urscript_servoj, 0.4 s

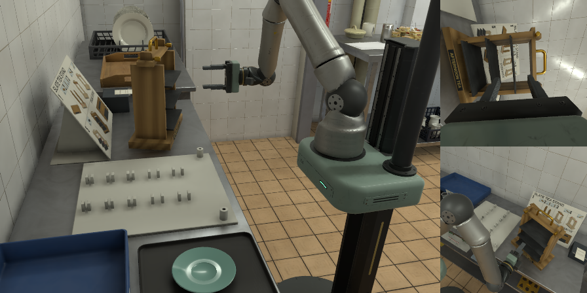R joints 63 38 -17 124 113 92 -68, 355 -426 228, 99 -11 -1, 1 0 100, 60. Torso joints 584. Base. Camera 671 949 650, -24 -86 -45, -97 25 2
servoj([1.0909, 0.6584, -0.2897, 2.1657, 1.9671, 1.5989, -1.1911])
rq_move(116)
set_torso([0.584])
set_base([0.000, 0.000, 0.0000])

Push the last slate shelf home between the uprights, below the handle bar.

halt
